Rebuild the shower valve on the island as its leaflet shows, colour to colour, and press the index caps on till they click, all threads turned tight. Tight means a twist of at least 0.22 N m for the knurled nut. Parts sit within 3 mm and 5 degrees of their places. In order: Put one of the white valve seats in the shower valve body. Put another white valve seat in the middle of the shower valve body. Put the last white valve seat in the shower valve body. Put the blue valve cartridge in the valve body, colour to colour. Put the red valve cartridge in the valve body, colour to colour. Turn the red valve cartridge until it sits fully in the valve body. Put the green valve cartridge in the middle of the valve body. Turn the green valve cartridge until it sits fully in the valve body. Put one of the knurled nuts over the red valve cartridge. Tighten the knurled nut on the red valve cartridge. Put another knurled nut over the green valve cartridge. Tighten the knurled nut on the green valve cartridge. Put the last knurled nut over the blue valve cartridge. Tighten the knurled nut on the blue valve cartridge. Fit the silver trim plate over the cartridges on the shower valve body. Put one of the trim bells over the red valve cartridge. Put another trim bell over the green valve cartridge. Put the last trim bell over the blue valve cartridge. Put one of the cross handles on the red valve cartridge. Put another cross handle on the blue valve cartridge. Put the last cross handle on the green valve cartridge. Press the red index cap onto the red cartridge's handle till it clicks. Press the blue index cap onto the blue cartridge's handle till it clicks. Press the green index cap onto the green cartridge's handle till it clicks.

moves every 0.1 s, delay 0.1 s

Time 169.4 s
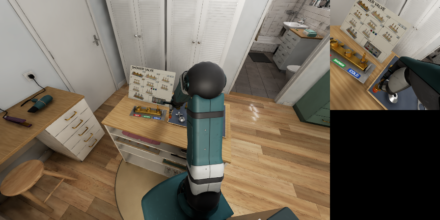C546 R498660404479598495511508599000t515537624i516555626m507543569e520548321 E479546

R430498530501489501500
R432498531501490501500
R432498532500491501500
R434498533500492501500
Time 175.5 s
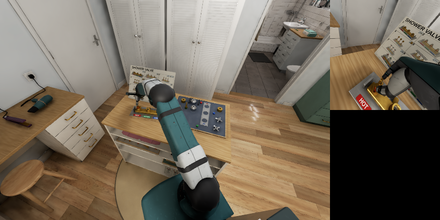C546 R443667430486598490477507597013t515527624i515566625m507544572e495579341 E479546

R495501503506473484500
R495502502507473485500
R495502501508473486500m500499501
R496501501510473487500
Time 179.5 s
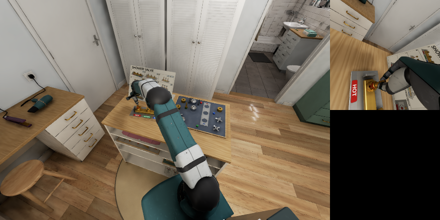C546 R443667430502600493456507589000t515536624i517555626m506544569e493581342 E479546

R504501504494525515500
R504501504495525515500
R504502503496524516500
R504502502498524517500
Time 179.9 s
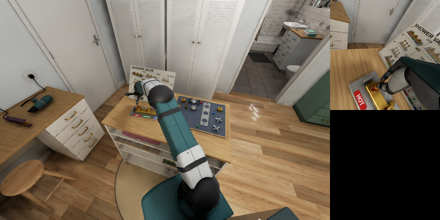C546 R443667430479597490486507599000t515536624i517555626m506544569e495578341 E479546

R504502502500523518500
R504502501501522519500
R504503500502521521500
R504503501503516517500
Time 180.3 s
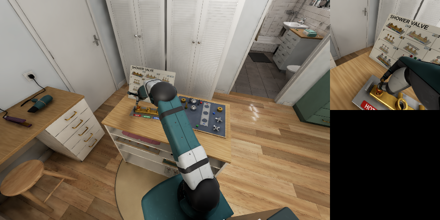C546 R444667430447585505520507598000t515536624i517555626m506544569e498573339 E479546

R502502502501507508500
hold
hold
hold
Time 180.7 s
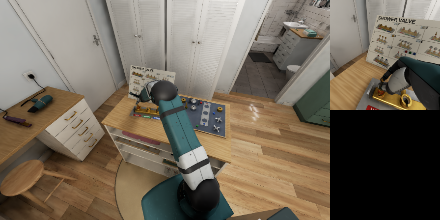C546 R444667430444583507524507597000t515536624i517555626m506544569e498572338 E479546

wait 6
R500502502
hold
R500502502
hold
hold
R499505503
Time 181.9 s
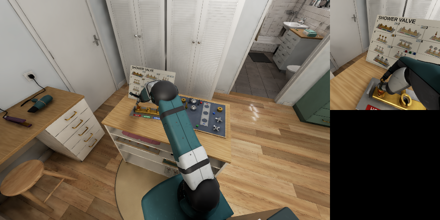C546 R444667430444583507523507597000t515536624i517555626m506544569e498572338 E479546

R499508503
R500507503
hold
hold
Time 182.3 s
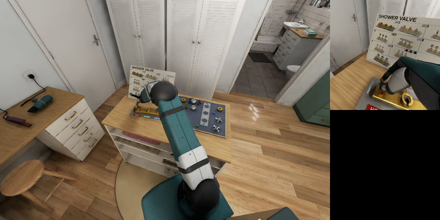C546 R444669430444583507523507597000t516536624i517555626m506544569e498573339 E479546

hold
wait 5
R500503503t500502499i500498499
Rt499500500i500499500
Rt500498500i500502500
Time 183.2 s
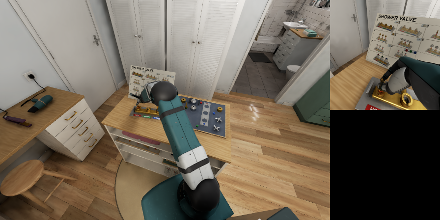C546 R444669430444583507523507597000t516536624i516555626m506544569e498573339 E479546

Rt500496500i500505500
R499500504500498498500t500490500i499512500m500500501
R499498505499497496500m500500502
R499498505499496495500t500496500i499507500m500499503
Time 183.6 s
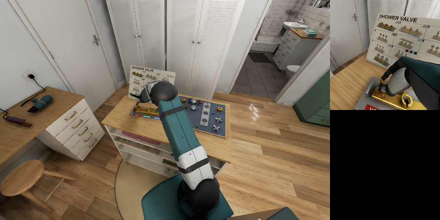C546 R444668430447584505521507597012t515528624i516564626m506544570e498574339 E479546

R500498505499496496500m500499503
Rm500500502
Rm500500502
R499501503
